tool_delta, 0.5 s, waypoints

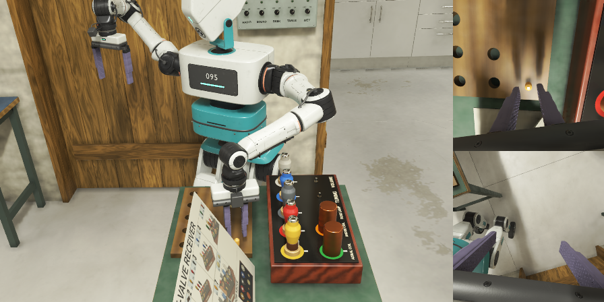R -443 579 1598, 0 100 0, -87 0 49, 128. L -10 859 1021, 0 100 0, 99 0 16, 34. Base. Camera 1724, -2 50 87, 100 5 0

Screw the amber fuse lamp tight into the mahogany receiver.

R500500500 L501501531 B500500500
